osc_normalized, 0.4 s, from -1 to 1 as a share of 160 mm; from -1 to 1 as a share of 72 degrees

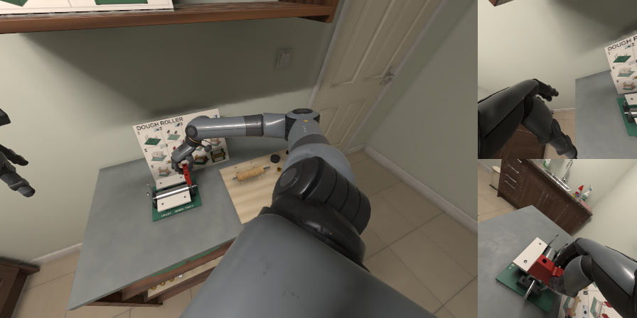R 556 -278 161, 0 3 -100, 51 86 3, 14, tips 17 32 123, 25 63 124, 6 63 124, -13 42 57. L 604 58 431, 0 0 -100, -100 0 0, 96, tips 17 13 122, 29 -106 123, 6 -107 125, -18 -107 121. Base. Head -53 47. Camera 98 -63 711, 41 -54 -73, -80 -61 0

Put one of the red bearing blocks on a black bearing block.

[0.005, -0.006, -0.001, 0.000, 0.000, 0.000, 1.00, 0.000, 0.000, 0.000, 0.000, 0.000, 0.000, 0.000, 0.000, 0.000, 0.000, 0.000, 0.000, 0.000, 0.000, 0.000, 0.000, 0.000, 0.000, -1.00, 0.000, 0.000, 0.000, 0.000, 0.000, 0.000, 0.000, 0.000, 0.000, 0.000, 0.000, 0.000, 0.000, 0.000, 0.000, 0.000, 0.000]
